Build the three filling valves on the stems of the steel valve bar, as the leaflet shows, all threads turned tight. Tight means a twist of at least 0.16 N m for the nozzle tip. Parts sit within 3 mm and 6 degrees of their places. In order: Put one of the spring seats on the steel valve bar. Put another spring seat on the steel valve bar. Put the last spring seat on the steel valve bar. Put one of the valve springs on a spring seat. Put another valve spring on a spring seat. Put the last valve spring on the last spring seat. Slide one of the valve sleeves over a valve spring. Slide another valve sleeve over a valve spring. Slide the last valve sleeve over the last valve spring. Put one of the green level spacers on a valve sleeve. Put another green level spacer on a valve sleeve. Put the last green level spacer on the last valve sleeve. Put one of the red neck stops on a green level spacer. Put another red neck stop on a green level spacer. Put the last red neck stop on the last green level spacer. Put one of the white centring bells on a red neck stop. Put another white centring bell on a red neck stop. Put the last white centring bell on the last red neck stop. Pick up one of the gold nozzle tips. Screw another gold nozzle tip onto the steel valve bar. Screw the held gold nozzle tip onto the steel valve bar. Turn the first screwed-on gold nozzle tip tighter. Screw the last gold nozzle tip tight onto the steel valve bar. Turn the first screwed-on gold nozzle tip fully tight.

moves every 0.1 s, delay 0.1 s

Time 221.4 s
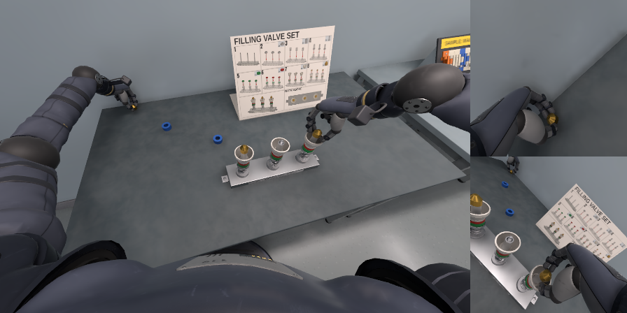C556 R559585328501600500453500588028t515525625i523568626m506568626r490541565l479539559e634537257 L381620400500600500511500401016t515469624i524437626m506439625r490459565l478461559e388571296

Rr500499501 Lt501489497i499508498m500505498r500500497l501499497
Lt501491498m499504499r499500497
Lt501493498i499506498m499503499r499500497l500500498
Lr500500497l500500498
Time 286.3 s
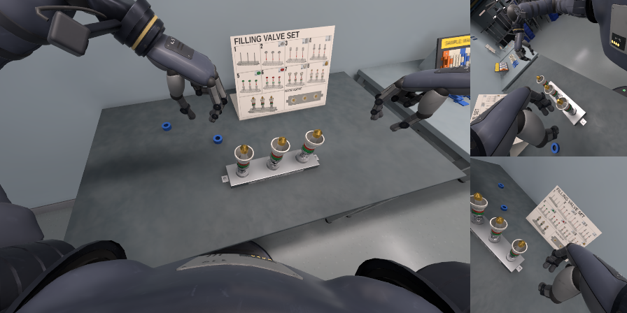C556 R587564319501600500453500588028t515525625i523568626m506568626r490540566l479539559e638545235 L482556315500600500400500499028t515474624i524432625m506432625r490460566l479461559e385531296

done
